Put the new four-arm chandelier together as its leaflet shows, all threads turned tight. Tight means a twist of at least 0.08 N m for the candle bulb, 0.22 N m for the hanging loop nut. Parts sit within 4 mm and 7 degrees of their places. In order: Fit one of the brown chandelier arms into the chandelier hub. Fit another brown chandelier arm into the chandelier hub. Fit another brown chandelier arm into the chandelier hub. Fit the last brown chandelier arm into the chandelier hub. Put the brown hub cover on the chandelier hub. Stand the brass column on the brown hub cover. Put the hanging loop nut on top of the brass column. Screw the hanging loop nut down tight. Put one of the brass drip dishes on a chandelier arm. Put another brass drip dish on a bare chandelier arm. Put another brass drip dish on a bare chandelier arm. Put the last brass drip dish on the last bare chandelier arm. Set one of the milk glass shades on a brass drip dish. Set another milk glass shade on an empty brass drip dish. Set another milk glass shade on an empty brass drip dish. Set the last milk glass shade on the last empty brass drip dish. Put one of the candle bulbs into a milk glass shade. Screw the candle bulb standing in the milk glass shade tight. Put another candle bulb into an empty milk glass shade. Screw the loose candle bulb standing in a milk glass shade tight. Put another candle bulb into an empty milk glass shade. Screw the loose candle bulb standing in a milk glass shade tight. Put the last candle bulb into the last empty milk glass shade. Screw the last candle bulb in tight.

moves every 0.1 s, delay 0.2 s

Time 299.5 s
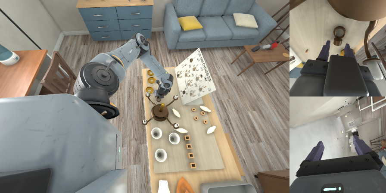C564 R621558146598482503516595525094e513510117 L537718363496596527401500486048e498595371 E585563

L500506502
L500501501
hold
hold
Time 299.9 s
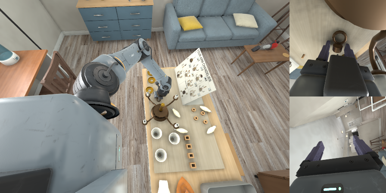C564 R621558146598482503516595525094e513510117 L537725364496596527401500486048e499599369 E585563

L500500500500500500460
L500500500500500500460
L500500500500500500460
hold
L501500500500500500460
L501500500500500500469
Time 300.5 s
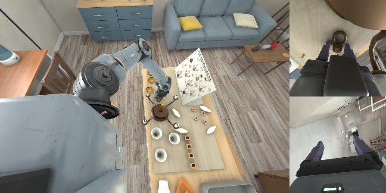C564 R621558146598482503516595525094e513510117 L537725364496596527401500486045e499598369 E585563

hold
hold
L500494500
L500480499
